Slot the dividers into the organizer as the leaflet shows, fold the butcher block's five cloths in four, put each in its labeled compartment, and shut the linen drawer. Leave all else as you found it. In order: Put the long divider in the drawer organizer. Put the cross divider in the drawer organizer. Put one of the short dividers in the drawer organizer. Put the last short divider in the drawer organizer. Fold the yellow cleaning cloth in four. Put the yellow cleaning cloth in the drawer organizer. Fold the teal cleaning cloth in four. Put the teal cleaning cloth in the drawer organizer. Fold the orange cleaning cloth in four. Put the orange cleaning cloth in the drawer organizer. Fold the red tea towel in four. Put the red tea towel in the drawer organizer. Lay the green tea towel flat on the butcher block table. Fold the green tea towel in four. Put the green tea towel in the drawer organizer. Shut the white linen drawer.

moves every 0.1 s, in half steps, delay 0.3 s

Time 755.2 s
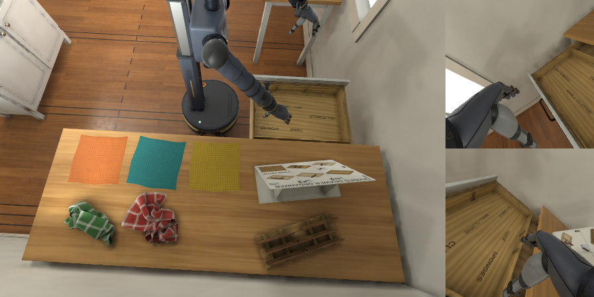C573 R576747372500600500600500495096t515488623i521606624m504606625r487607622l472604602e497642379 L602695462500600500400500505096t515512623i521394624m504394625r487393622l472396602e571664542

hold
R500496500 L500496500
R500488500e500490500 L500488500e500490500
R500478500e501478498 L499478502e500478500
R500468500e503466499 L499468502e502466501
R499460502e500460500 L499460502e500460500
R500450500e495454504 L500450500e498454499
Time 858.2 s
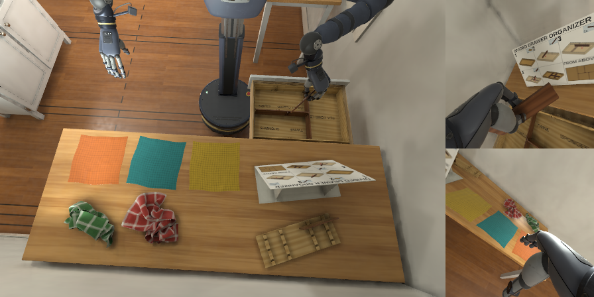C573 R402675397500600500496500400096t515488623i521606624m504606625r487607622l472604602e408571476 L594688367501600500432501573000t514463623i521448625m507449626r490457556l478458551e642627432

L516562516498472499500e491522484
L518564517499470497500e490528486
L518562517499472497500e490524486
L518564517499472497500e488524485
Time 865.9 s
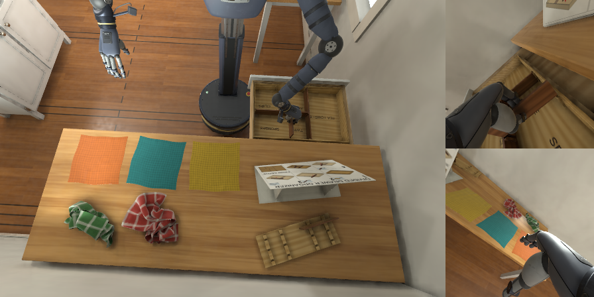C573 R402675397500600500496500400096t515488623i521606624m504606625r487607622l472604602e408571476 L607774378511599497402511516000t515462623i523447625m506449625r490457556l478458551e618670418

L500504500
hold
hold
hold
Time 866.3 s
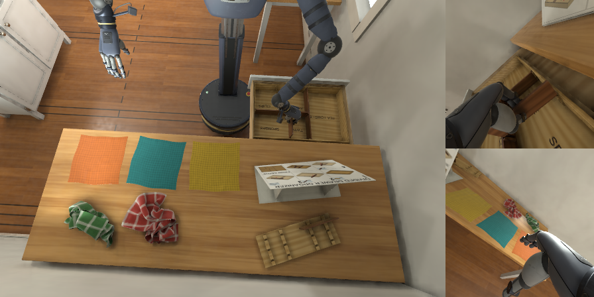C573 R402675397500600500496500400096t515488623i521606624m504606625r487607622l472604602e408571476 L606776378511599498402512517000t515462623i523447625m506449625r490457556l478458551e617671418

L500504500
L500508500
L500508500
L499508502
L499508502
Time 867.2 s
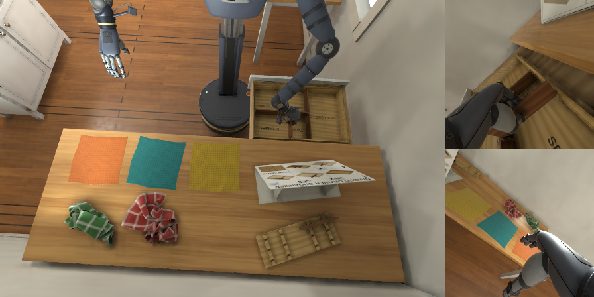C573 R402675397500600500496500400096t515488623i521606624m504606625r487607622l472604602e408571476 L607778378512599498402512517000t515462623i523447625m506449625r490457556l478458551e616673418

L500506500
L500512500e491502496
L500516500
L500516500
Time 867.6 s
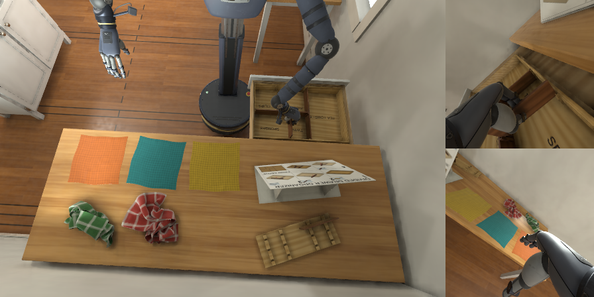C573 R402675397500600500496500400096t515488623i521606624m504606625r487607622l472604602e408571476 L607779378512599498402512517000t515462623i523447625m506449625r490457556l478458551e615673418

L499518502
L500520500
L500520500
L500520500
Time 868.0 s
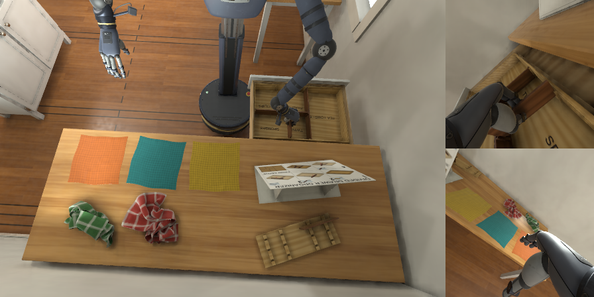C573 R402675397500600500496500400096t515488623i521606624m504606625r487607622l472604602e407570476 L607783378512599498402512517000t515462623i523447625m506449625r490457556l478458551e612676417

L500520500
L500518500
L500516500
L499514502
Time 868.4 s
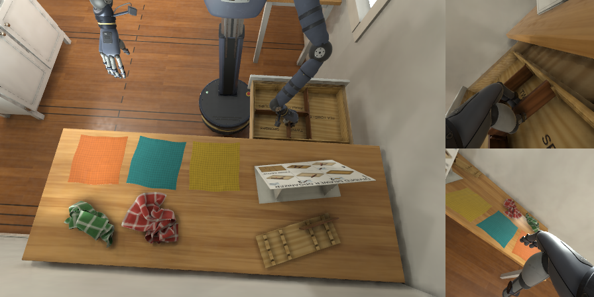C573 R402675397500600500496500400096t515488623i521606624m504606625r487607622l472604602e407570476 L607787378512599498402512517000t515462623i523447625m506449625r490457556l478458551e610678418

L499512502
L500508500
L500506500
hold
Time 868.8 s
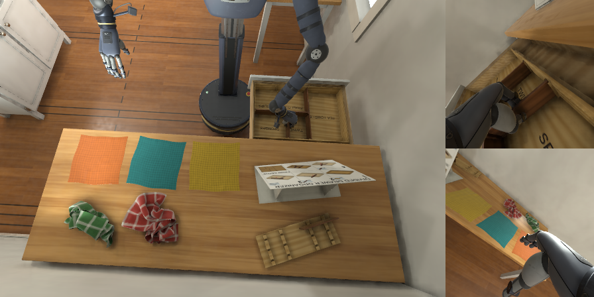C573 R402675397500600500496500400096t515488623i521606624m504606625r487607622l472604602e407570476 L607790378512599498402512517000t515462623i523447625m506449625r490457556l478458551e608681419

hold
L500502500t503475489i497513494m499514491
L500500500t501491497i499505498m500505497
L500500500t500501500i500499500m500499500
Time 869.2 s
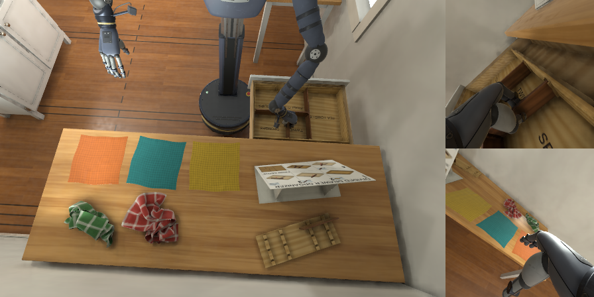C573 R401675397500600500496500400096t515488623i521606624m504606625r487607622l472604602e407570476 L607790378512599498402512517000t515462623i523447625m506449625r490457556l478458551e607681419

Lt500502500i500498500m500498500
Lt500503500i500497500m500497500
Lt500504500i500496500m499496500
Lt500512501i500487500m499485500r500502503l501502502
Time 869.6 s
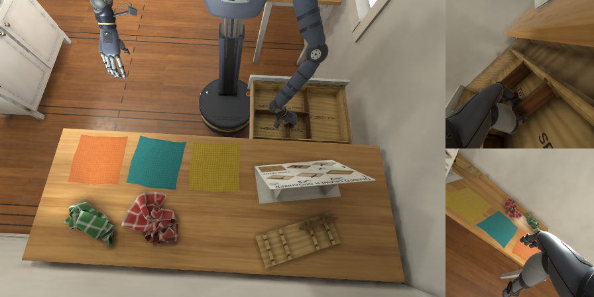C573 R402675397500600500496500400096t515488623i521606624m504606625r487607622l472604602e407571476 L607790378512599498402512517003t515464623i524445626m506447626r490457556l478458551e608681419

Lt500512501i500486500m500484500r500501503l500501503
Lt500509501r500502507l501502506
Lr500501504l500501503
Ll501502503
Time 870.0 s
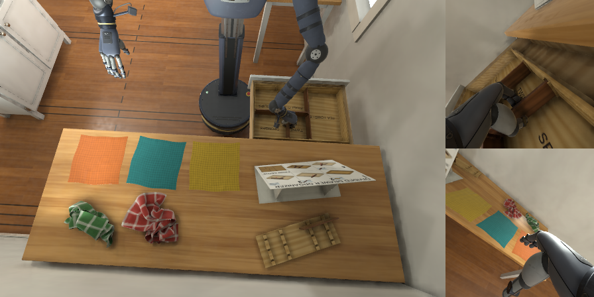C573 R402675397500600500496500400096t515488623i521606624m504606625r487607622l472604602e407570476 L606790378512599498402512517020t515472624i524437625m505437626r490458557l478459552e608681419

L500492500r500500502l501501503
L500480500
L501466498r500500502l500500502e522474493
L500452500r500500502e530462491
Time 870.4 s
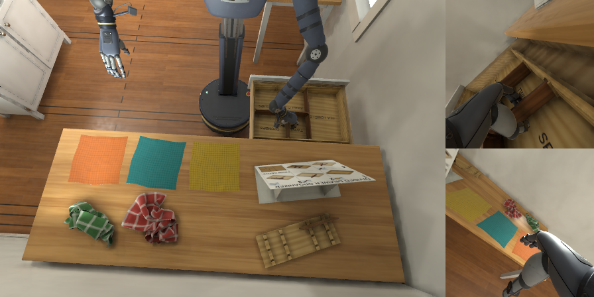C573 R402675397500600500496500400096t515488623i521606624m504606625r487607622l472604602e407570476 L606790378512599498402512517034t515478624i524429625m506429626r490459562l479461557e608681419

L502438501e539454495
L500424500e544448499
L500416500500502500500r500501501e544444499
L500414500502506501500e545444504
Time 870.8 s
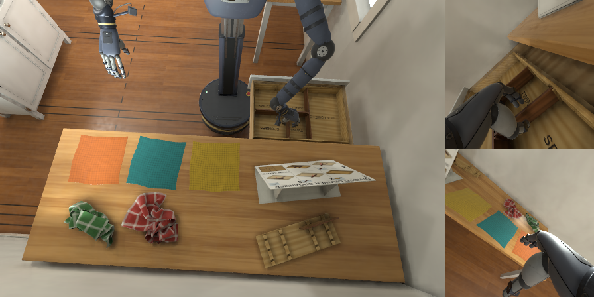C573 R402675397500600500496500400096t515488623i521606624m504606625r487607622l472604602e408571476 L607780378511599498402512517034t515478624i524429625m506429626r490459565l479461559e614674417

L503422499502512501500e542446506
L504432498502520501500
L504446498503526499500
L506458499503530499500
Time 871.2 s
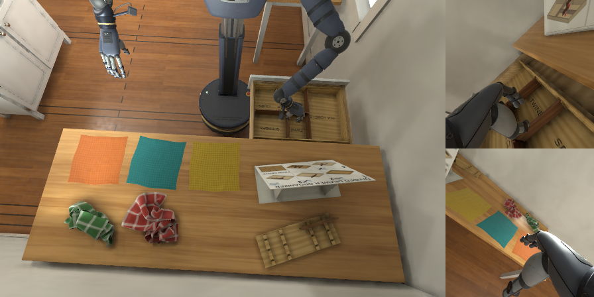C573 R402675397500600500496500400096t515488623i521606624m504606625r487607622l472604602e408571476 L607762378511599497403511521034t515478624i524429625m506429626r490460566l479461559e624662418

L506466499502534501500e538478530
L506468499502536501500e539482536
L506470499502538501500e535474531
L506468499502538501500e532470528
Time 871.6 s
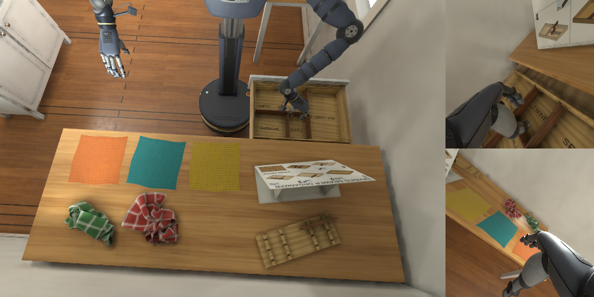C573 R402675397500600500496500400096t515488623i521606624m504606625r487607622l472604602e407571476 L607753378510599497409511539034t515478624i524429625m506429626r490460566l479461559e629656420

L506468499502536501500
L507468497502536501500
L507470497502536501500
L506470499502536501500e532480546
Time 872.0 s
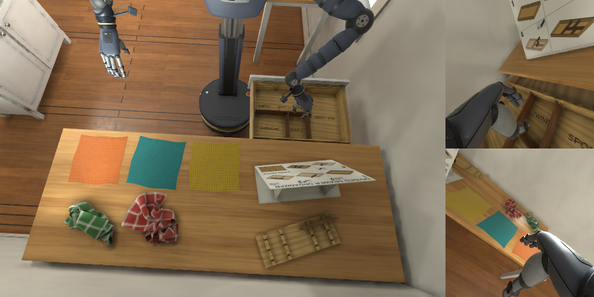C573 R402675397500600500496500400096t515488623i521606624m504606625r487607622l472604602e407571476 L609745377508600496425509565034t515478624i524429625m506429626r490460566l479461559e639649429

L506468499502538501500e530482549
L507466497502538501500e529480551
L507468497503536502500
L504468498503536502500
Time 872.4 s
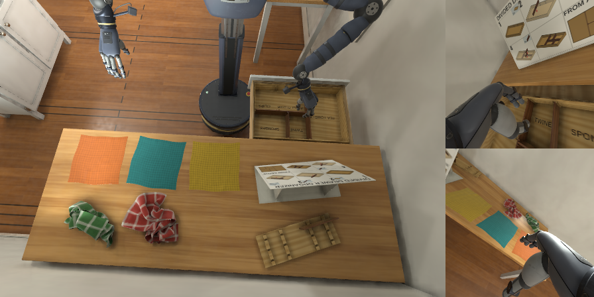C573 R402676397500600500496500400096t515488623i521606624m504606625r487607622l472604602e408571476 L610739377507600495442508581034t515478624i524429625m506429626r490460566l479461559e644645436

L506468499502536501500
L507470497502536501500
L507470497503536499500
L506468499503538499500
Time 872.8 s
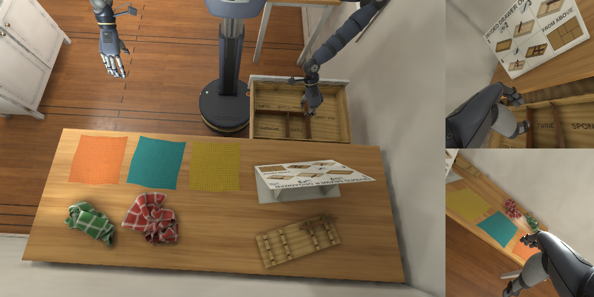C573 R402675397500600500496500400096t515488623i521606624m504606625r487607622l472604602e407571476 L611732376505600496467506594034t515478624i524429625m506429626r490460566l479461559e649641446

L506468499503538502500
L507470497503536502500
L507468497502536501500
L507468497502538501500
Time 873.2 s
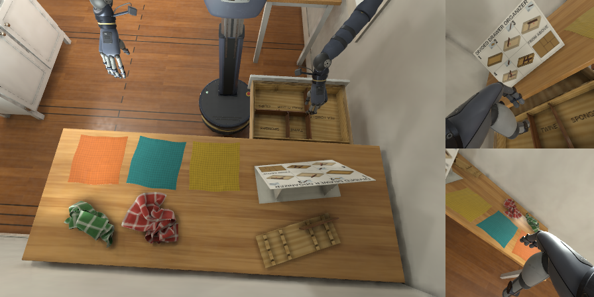C573 R402675397500600500496500400096t515488623i521606624m504606625r487607622l472604602e407571476 L612726376504600497494504600034t515478624i524429625m506429626r490460566l479461559e653637455

L507468497502538501500
L505468496502536501500
L505468496502536501500
L506470499503538499500
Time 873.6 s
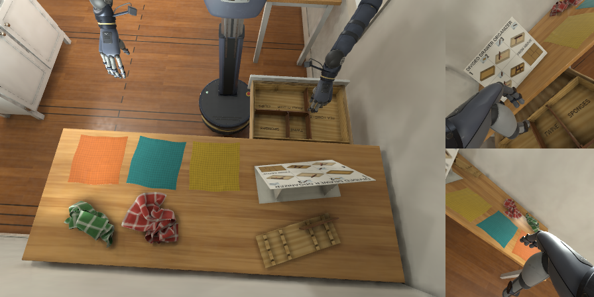C573 R402675397500600500496500400096t515488623i521606624m504606625r487607622l472604602e407571476 L613719376502600498521502598034t515478624i524429625m506429626r490460566l479461559e654636462

L506470499503538499500
L506470499503538502500
L506472499503538502500
L504474501502538501500
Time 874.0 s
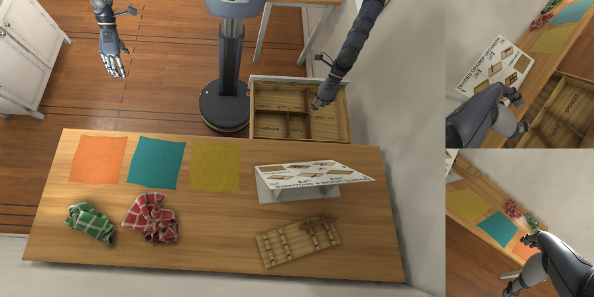C573 R402675397500600500496500400096t515488623i521606624m504606625r487607622l472604602e407571476 L614712375501600499546500589034t515478624i524429625m506429626r490460566l479461559e655635464

L506476502500538500500
L506478502500538500500
L507480504500538500500
L507480504500538500500
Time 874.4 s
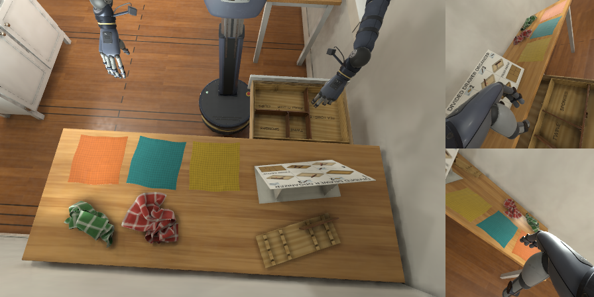C573 R402675397500600500496500400096t515488623i521606624m504606625r487607622l472604602e407571476 L615706375500600500569500573034t515478624i524429625m506429626r490460566l479461559e655634463

L508480503500536500500
L508480503500536500500
L508480503501538498500
L506480502501538498500
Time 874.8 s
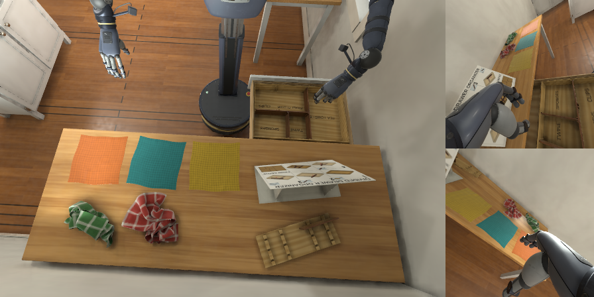C573 R402675397500600500496500400096t515488623i521606624m504606625r487607622l472604602e407571476 L617702376500600500586500551034t515478624i524429625m506429626r490460566l479461559e654634461

L508480503502536501500
L508480503502536501500
L508480503500536500500
L508480503500536500500
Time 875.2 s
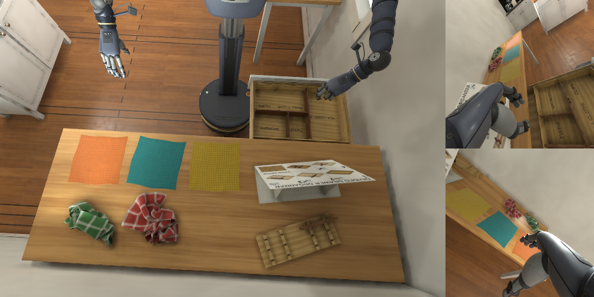C573 R402675397500600500496500400096t515488623i521606624m504606625r487607622l472604602e407571476 L618697376500600500597500525034t515478624i524429625m506429626r490460566l479461559e653633456

L508480503501538498500e488488468
L508480503501538498500e488486468
L508480503500536500500e488488471
L507480504500536500500
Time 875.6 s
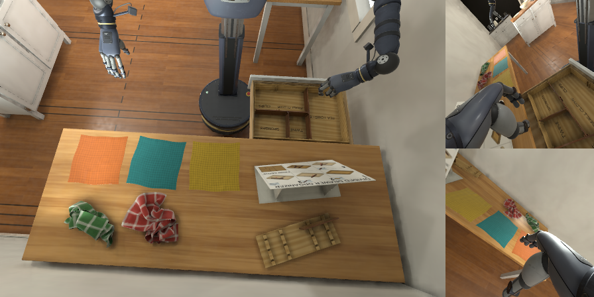C573 R402675397500600500496500400096t515488623i521606624m504606625r487607622l472604602e407571476 L620693377500600500600500499034t515478624i524429625m506429626r490460566l479461559e651632450

L507480504501536498500
L508480503501536498500
L508480503500536500500
L506480502502538501500
